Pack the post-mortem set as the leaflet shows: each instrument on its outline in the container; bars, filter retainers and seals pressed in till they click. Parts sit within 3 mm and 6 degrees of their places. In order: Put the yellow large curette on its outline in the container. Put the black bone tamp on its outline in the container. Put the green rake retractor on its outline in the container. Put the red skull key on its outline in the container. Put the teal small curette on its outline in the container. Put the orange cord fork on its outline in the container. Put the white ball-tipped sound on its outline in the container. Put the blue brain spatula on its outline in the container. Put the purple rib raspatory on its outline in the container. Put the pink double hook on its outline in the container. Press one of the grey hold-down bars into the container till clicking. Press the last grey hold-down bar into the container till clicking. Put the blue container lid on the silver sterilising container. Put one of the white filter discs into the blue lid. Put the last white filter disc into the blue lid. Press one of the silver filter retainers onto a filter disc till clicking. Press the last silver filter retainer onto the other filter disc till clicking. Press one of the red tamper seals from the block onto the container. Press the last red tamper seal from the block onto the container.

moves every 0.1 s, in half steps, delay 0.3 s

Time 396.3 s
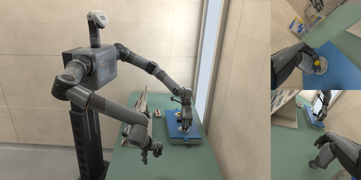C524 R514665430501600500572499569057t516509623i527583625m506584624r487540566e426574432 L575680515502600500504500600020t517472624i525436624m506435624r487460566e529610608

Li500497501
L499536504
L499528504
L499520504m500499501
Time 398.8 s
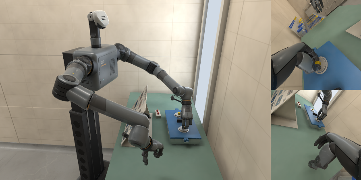C524 R514666430501600500572499569057t516509623i527583625m506584624r487540566e426574432 L575679516501600501504499600010t516467623i525440625m506442624r487459565e529609610

Lt503481494m500507497r500500497
Lt503479492i499512496m500508496r500500497
Lt503476491i499513495m500509496
Lt503475490m500509495r500499497
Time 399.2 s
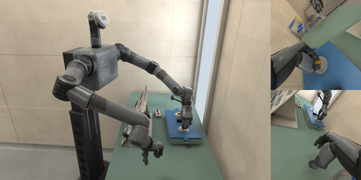C524 R514666430501600500572499569057t516509623i527583625m506584624r487540566e426574432 L575679516501600501504499600009t516467623i525440625m506442624r487460561e529609610

L499496498
hold
L499494498r500499499
hold
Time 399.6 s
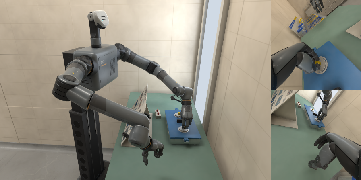C524 R515666430501600500572499569057t516509623i527583625m506584624r487540566e426574432 L575679516500600501504499600009t516466623i525440625m506442624r487458557e529609610

hold
L499498498t502487496i499507498m500505498
L499500498t500499500i500501500m500500501
L499502498t500501500i500499500m500499500
Lt500501500i500498500m500498500
L500498500t500501499i500498499m500497499
L500492500t500501500i500497500m500497500
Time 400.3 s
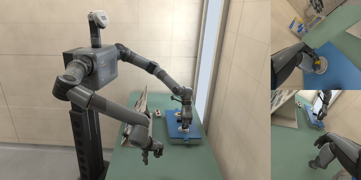C524 R514666430501600500572499569057t516509623i527583625m506584624r487540566e426574432 L575679515501600501504499600012t516469624i525439625m506441624r487458557e529609610

L500478500t500507499i501492500m500491500r500501504
L501466502t501509500i501491501m500491501r500502506
L501462502t501507500i501494500m500492501r500502506
L498468501t501503500i500497500r500501506
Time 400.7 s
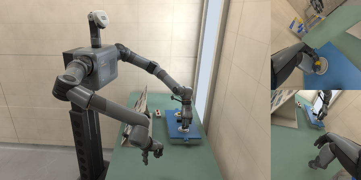C524 R514666429501600500572499569057t516509623i527583625m506584624r487540566e426574432 L575676515501600501504499600023t516474623i525433625m506434624r487459559e529608611

L498478501r500500504
L500486500
L500492500
Lr500500501
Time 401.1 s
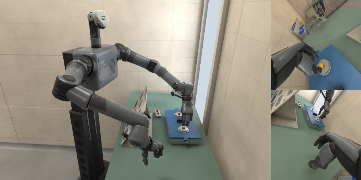C524 R514666429501600500572499569057t516509623i527583625m506584624r487540566e426574432 L575670515501600501504499600033t517478623i526429625m506429625r487460566e530606613

hold
hold
L491500522500504500500t500504500i500496500m500496500
L478502548500508500500e496492550
L468502574498520501500
